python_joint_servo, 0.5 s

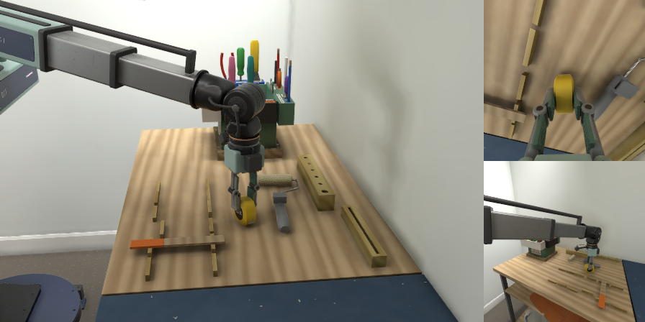R joints 28 81 165 164 0 -81 -143, 735 -372 50, 0 0 -100, 91 42 -1, 27. Torso joints 691. Base. Camera 644 -1293 560, 8 91 -41, 100 -9 0
arm.servo_j([0.496, 1.414, 0.165, 0.164, -0.005, -1.416, -2.499])
arm.gripper.move(0.027)
torso.move(0.691)
base.move(0.000, 0.000, 0.000)

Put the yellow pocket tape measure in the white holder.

arm.servo_j([0.469, 1.462, 0.154, 0.154, 0.008, -1.479, -2.447])
arm.gripper.move(0.000)
